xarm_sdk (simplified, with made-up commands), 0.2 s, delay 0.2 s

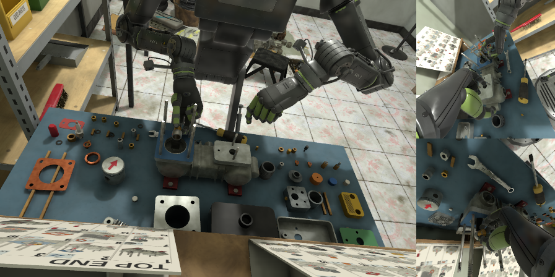R 403 -145 142, 100 -4 -5, -3 38 -92, 11, tips 15 33 124, 25 60 125, 6 59 125, -10 42 59, -22 41 53. L 370 74 182, 0 0 -100, -31 95 0, 39, tips 15 -10 124, 15 -84 125, 7 -43 74, -10 -40 66, -21 -39 60. Base. Camera 892 -154 662, -66 13 -74, -1 98 18
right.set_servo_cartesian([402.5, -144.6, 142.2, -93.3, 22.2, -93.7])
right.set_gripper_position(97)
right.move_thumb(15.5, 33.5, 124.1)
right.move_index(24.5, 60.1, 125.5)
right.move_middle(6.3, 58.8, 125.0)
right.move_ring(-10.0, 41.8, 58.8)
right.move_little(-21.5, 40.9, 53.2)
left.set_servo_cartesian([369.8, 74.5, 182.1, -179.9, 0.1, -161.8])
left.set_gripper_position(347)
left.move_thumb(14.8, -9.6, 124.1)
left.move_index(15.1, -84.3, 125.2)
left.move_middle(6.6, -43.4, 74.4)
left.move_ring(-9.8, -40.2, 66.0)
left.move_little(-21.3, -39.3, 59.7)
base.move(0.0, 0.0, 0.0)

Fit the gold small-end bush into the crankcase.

right.set_servo_cartesian([400.2, -145.4, 141.0, -90.7, 22.4, -87.6])
right.set_gripper_position(0)
right.move_thumb(16.3, 41.3, 121.9)
right.move_index(22.9, 53.1, 123.6)
right.move_middle(6.3, 55.4, 123.9)
right.move_ring(-10.1, 42.9, 56.8)
right.move_little(-21.7, 41.5, 51.2)
left.set_servo_cartesian([369.9, 74.5, 182.1, -179.9, 0.1, -161.8])
left.move_thumb(14.8, -8.8, 124.8)
left.move_index(15.2, -84.5, 125.2)
left.move_middle(6.6, -43.3, 73.6)
left.move_ring(-9.9, -40.1, 65.2)
left.move_little(-21.1, -39.3, 59.8)
base.move(0.0, 0.1, 0.0)
